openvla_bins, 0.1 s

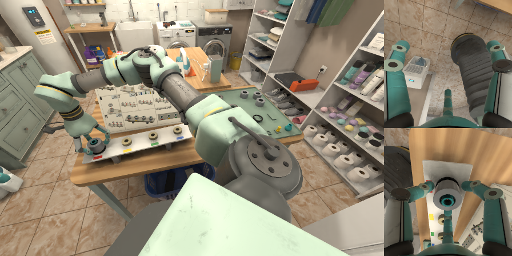R -380 64 589, -1 70 71, 12 -71 70, 58, tips 0 -37 147, 32 18 147, -32 18 147. L -439 154 262, 0 71 71, 51 -61 61, 142, tips 0 82 147, 71 -41 147, -71 -41 147. Base. Head -59 45. Camera 557, 0 -71 -71

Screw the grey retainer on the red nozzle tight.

128 128 128 128 98 98 91 128 133 128 124 126 128 131 126 128 128 128 128 128 128 128 255 128 128 128 128 128 128 128 128 128 128 128 128 128 128
